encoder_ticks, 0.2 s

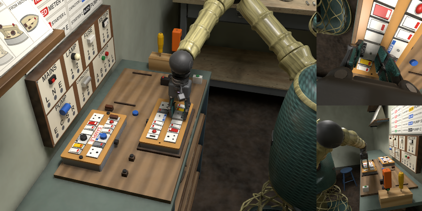R joints 125 36 66 124 -67 -73 -13, 566 -48 85, 0 1 -100, 100 2 0, 43. Torso joints 469. Camera 329 1011 965, 23 -75 -62, -96 -29 -1
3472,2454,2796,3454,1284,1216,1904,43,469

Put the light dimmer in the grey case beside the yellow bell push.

3469,2453,2792,3458,1278,1222,1907,30,469
